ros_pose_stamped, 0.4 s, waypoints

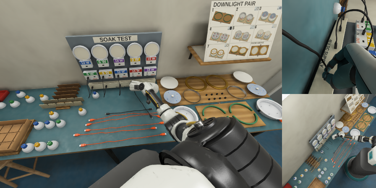R 608 -381 51, 73 -37 -57, 49 87 5, 0, tips 17 41 123, 17 54 124, 7 45 64, -10 43 57, -22 42 51. Base. Head -36 50. Camera 50 -47 717, 52 -38 -76, -59 -81 0
pose: {position: {x: 0.6083, y: -0.3810, z: 0.0510}, orientation: {x: 0.234, y: 0.855, z: -0.095, w: 0.453}}
gripper: {position: 0.0000}
thumb: {thumb_x: 0.0166, thumb_y: 0.0407, thumb_z: 0.1231}
index: {index_x: 0.0169, index_y: 0.0542, index_z: 0.1243}
middle: {middle_x: 0.0066, middle_y: 0.0448, middle_z: 0.0640}
ring: {ring_x: -0.0098, ring_y: 0.0427, ring_z: 0.0568}
little: {little_x: -0.0221, little_y: 0.0418, little_z: 0.0512}
base: {forward: 0.0000, left: 0.0000, turn_left: 0.000}
head: {pan: -0.629, tilt: 0.868}

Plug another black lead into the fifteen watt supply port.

pose: {position: {x: 0.6108, y: -0.3827, z: 0.0510}, orientation: {x: 0.235, y: 0.855, z: -0.094, w: 0.453}}
gripper: {position: 0.0148}
thumb: {thumb_x: 0.0144, thumb_y: 0.0266, thumb_z: 0.1249}
index: {index_x: 0.0148, index_y: 0.0694, index_z: 0.1253}
middle: {middle_x: 0.0066, middle_y: 0.0428, middle_z: 0.0732}
ring: {ring_x: -0.0098, ring_y: 0.0407, ring_z: 0.0618}
little: {little_x: -0.0211, little_y: 0.0388, little_z: 0.0592}
base: {forward: 0.0005, left: -0.0003, turn_left: 0.000}
